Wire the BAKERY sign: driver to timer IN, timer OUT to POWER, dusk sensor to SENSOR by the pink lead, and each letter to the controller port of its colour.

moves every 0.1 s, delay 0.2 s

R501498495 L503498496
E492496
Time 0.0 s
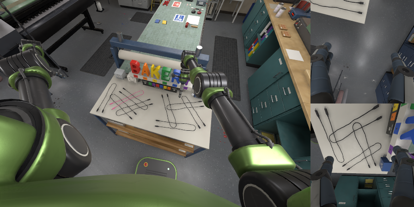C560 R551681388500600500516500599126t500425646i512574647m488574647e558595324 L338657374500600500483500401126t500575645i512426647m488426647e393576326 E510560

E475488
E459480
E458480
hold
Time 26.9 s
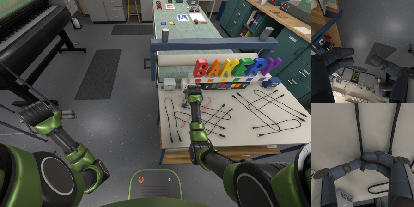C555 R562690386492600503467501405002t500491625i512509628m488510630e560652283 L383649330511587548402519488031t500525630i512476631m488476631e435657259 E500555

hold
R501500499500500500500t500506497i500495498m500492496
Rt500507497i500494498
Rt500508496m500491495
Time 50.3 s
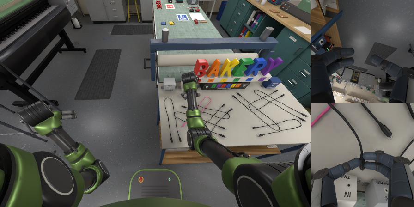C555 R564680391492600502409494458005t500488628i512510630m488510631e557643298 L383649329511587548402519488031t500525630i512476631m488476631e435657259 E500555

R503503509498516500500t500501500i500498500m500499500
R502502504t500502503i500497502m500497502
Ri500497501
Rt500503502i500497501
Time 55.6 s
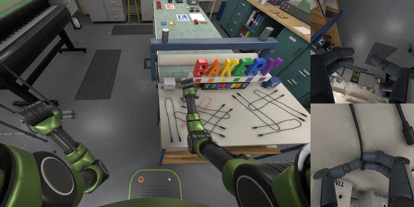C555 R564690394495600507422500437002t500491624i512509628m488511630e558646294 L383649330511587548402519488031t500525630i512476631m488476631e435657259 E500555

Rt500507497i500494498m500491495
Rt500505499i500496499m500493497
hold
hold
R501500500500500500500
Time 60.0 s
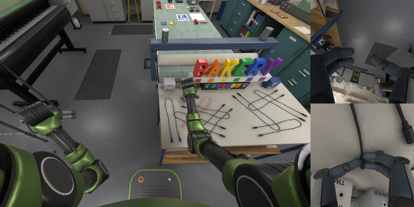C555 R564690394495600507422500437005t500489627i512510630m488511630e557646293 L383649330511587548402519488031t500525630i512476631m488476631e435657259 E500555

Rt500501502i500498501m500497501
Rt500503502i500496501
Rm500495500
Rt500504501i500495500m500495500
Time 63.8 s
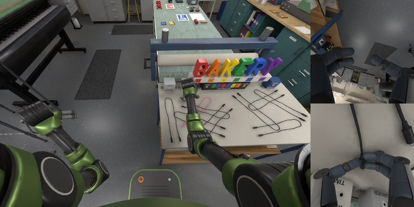C555 R564690394495600507422500437005t500489628i512510630m488511630e557646293 L383649330511587548402519488031t500525630i512476631m488476631e435657259 E500555

hold
hold
R500497500
R500496500
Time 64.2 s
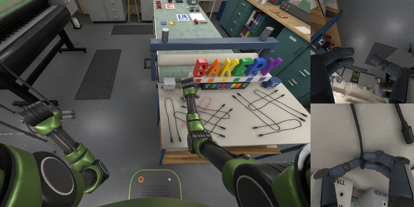C555 R564689394495600507422500437005t500489628i512510630m488511631e557646293 L383649329511587548402519488031t500525630i512476631m488476631e435657259 E500555

hold
hold
hold
hold
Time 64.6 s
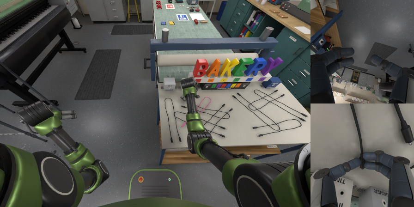C555 R564689394495600507422500437005t500489628i512510630m488511631e557646293 L383649329511587548402519488031t500525630i512476631m488476631e435657259 E500555

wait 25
R501495499
R501490499
R501484499
R501480500500502501500
R501482501498511501500
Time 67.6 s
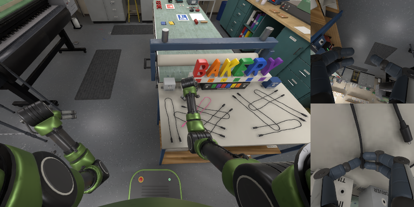C555 R564688394495600507422500437005t500489628i512510630m488511631e557646294 L383649329511587548402519488031t500525630i512476631m488476631e435657259 E500555

R502486502496523502500t500503499i500499500m500498499
R502491503494534502500i500498499m500498499
R503494504493540502500t500502499m500498499
R503496504494537502500t500501502i500498501m500498501
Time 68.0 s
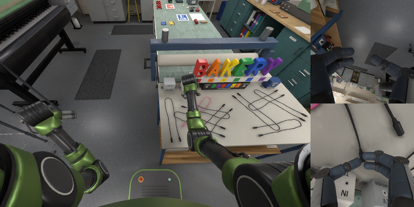C555 R565682394494600506417498445001t500490628i512509630m488509630e557644297 L383649329511587548402519488031t500525630i512476631m488476631e435657259 E500555

R503498503496526501500t500502502i500497501m500496501
Rt500502502i500497501
Rt500504497i500496498m500496498
Rt500513491i500490494m500490494
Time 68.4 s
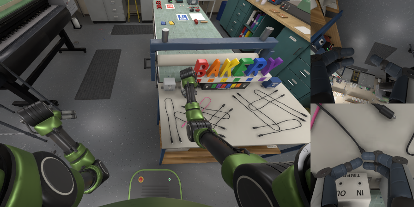C555 R565681395493600502402494481000t500492629i512507630m488507630e556637305 L383649329511587548402519488031t500525630i512476631m488476631e435657259 E500555

R500499499t500519483i500484489m500485489
Rt500516486i500487491m500487491
R500499499501498500500t500512491i500490494m500490494
R500499498502490499500t500499498i500501499m500501499
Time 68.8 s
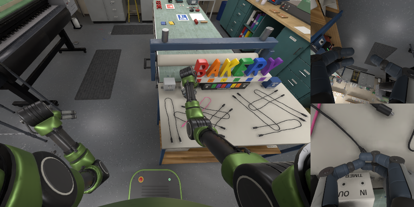C555 R565681396493600501401494485000t500498625i512502628m488502628e556636307 L383649329511587548402519488031t500525630i512476631m488476631e435657259 E500555

R499500496503480499500t500483504i500516503m500516503
R498500494505469498500t500479505i500520503m500520503
R497502493506464498500t500478505i500519503m500519503
R498502494506466498500t500486503i500514502m500513502
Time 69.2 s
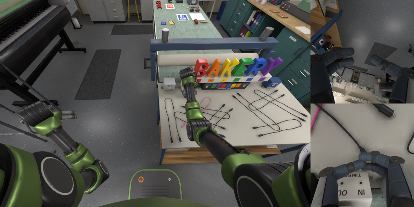C555 R565681395494600502403494477000t500497624i512503627m488504627e556638305 L383649329511587548402519488031t500525630i512476631m488476631e435657259 E500555

R499502495505473498500i500507501
R500501497504483499500
R500501498502491499500
hold
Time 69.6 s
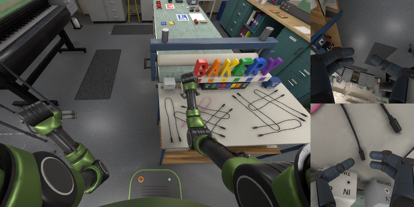C555 R564682394494600506417499444031t500475629i512523631m488523631e557644297 L383649329511587548402519488031t500525630i512476631m488476631e435657259 E500555

hold
Rm500500499
hold
R500502500t500505501i500495500m500495500
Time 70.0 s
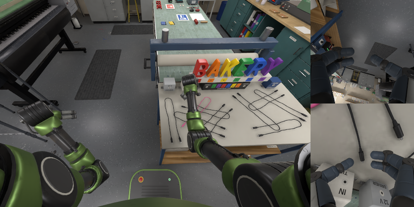C555 R564682394495600507422500437033t500474629i512524631m488524631e557645294 L383649329511587548402519488031t500525630i512476631m488476631e435657259 E500555

R500510502500497501500t500505500m500495500
R500518503500495501500t500505500i500495500
R501520502t500502499i500498499m500499499
R501517501500497500500t500501500i500499500m500499500
R501512499t500503499i500498499m500498499
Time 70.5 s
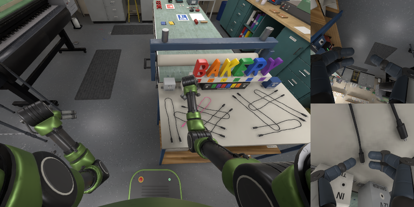C555 R564686395494600506424500435023t500479630i512519631m488520631e557645295 L383649329511587548402519488031t500525630i512476631m488476631e435657259 E500555

R500509498t500507497i500495498m500495498
R500507498t500501500i500499500m500500501
R500507498m500500501
R500506497
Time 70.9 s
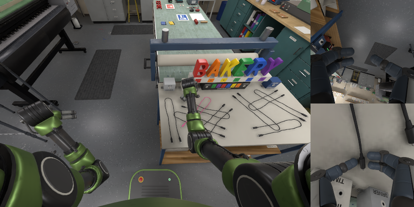C555 R564690395494600506425500434016t500484628i512517629m488517629e558646294 L383649329511587548402519488031t500525630i512476631m488476631e435657259 E500555

R500507497t500496502
Rt500496503i500503502
Rt500495503
Rt500495504i500504503
Rt500494504
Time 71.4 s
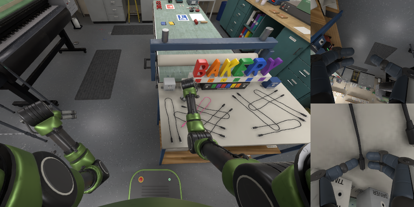C555 R564690395495600507425501434017t500483627i512516629m488518630e558646294 L383649330511587548402519488031t500525630i512476631m488476631e435657259 E500555

Rt500494505i500505503
Rt500493505
Ri500505503
R501508498t500492505i500505503
Rt500501503i500498502m500495500
R501508498t500502502i500497501
Rt500503501i500496501m500495500
Rt500504501i500496501m500495500
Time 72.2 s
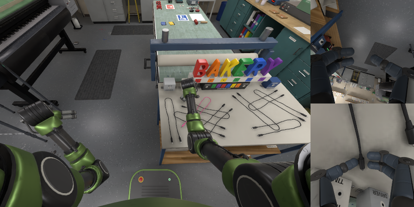C555 R564690395495600507425501434016t500484628i512517630m488516631e558646294 L383649330511587548402519488031t500525630i512476631m488476631e435657260 E500555

Ri500496501m500495500
Rt500503502i500496501m500495500
Rt500497502i500496501m500501500
Rt500500501i500500501m500498499
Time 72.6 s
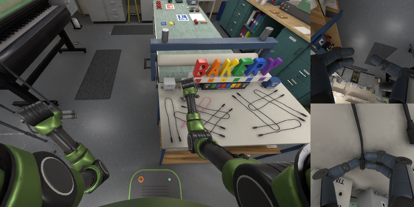C555 R564690395495600507425501434007t500488628i512512630m488512631e558646294 L383649330511587548402519488031t500525630i512476631m488476631e435657259 E500555

Rt500509495i500494497m500491495
Rt500517488i500489493m500485490
Rt500520485i500485491m500482489
Rm500483489
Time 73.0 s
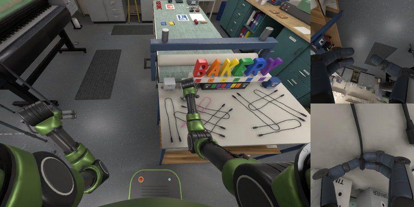C555 R564690395495600507425500434004t500489627i512510629m488510630e558646294 L383649330511587548402519488031t500525630i512476631m488476631e435657259 E500555

Rt500517488
Ri500486493
Rt500514491i500488494m500485491
Rt500512493i500490495m500486492
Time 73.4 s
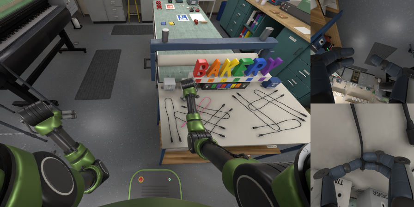C555 R564690395494600507425500434002t500491625i512510628m488510630e558646294 L383649330511587548402519488031t500525630i512476631m488476631e435657259 E500555

Rt500510495i500491497m500488494
Rt500508497i500493498m500490495
Rt500506498i500495499m500492496
Rt500504499i500497499m500493497
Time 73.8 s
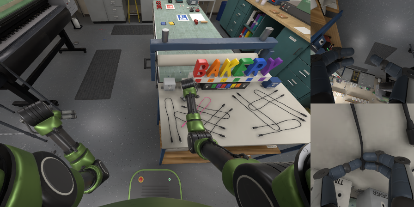C555 R564690395494600507425500434003t500490625i512510628m488510630e558646294 L383649330511587548402519488031t500525630i512476631m488476631e435657259 E500555

hold
R501500500500500500500t500506498i500496499
hold
Rt500507497i500495499m500492496
